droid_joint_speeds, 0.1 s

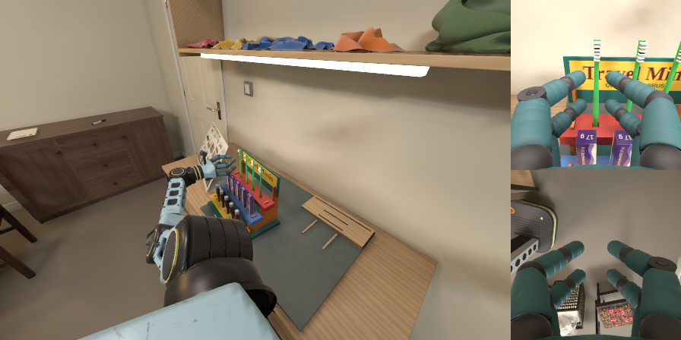R joints 21 115 -20 97 113 -89 72, 364 -526 362, 1 -2 -100, 28 -96 2, 24, tips 19 -20 131, 19 20 131, -19 20 131, -19 -20 131. L joints -29 35 84 61 121 -69 3, 213 771 265, 97 23 -1, 23 -97 1, 21, tips 19 18 131, 19 -19 131, -19 -19 131, -19 19 131. Torso joints 754. Base. Head 70 34. Camera 81 84 693, 28 78 -56, 94 -34 0

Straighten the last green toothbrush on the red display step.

[0.00, 0.00, 0.00, 0.00, 0.00, 0.00, 0.00, 0.78, 0.000, 0.000, 0.000, 0.000, 0.000, 0.000, 0.000, 0.000, 0.000, 0.000, 0.000, 0.000, -0.31, -0.21, 0.39, 0.15, 0.09, -0.30, 0.13, 0.81, 0.000, 0.000, 0.000, 0.000, 0.000, 0.000, 0.000, 0.000, 0.000, 0.000, 0.000, 0.000, 0.000, 0.000, 0.000, 0.00, 0.00, 0.00]
